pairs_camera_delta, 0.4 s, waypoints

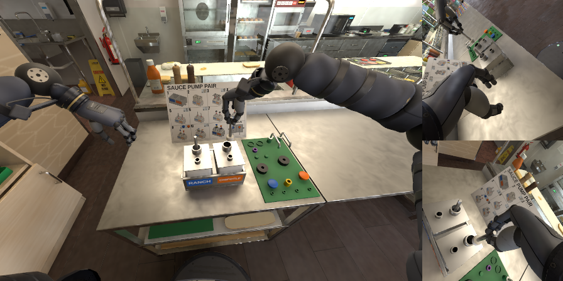R 69 -69 476, 0 71 71, -66 -53 53, 2, tips 15 38 124, 24 52 125, 6 57 125, -10 42 56, -22 42 51. L -300 3 463, 0 72 70, -100 3 -3, 44, tips 15 -17 124, 23 -76 126, 6 -77 125, -10 -40 66, -21 -39 59. Base. Camera 560, 0 -71 -70

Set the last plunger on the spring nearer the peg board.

R: position x=-6 y=+14 z=+7 rotation rx=-0.1 ry=-0.1 rz=+0.0 grip=-2 thumb thumb_x=+1 thumb_y=+7 thumb_z=-2 index index_x=-1 index_y=-3 index_z=-1 middle middle_x=+0 middle_y=-6 middle_z=-3 ring ring_x=+0 ring_y=+0 ring_z=+0 little little_x=+0 little_y=+0 little_z=+1 | L: position x=+0 y=+0 z=+0 grip=-1 thumb thumb_x=+0 thumb_y=+1 thumb_z=+0 index index_x=+0 index_y=+0 index_z=+0 middle middle_x=+0 middle_y=+0 middle_z=+0 ring ring_x=+0 ring_y=+0 ring_z=+0 little little_x=+0 little_y=-1 little_z=-1 | base forward=+0 left=+0 turn_left=+0.0
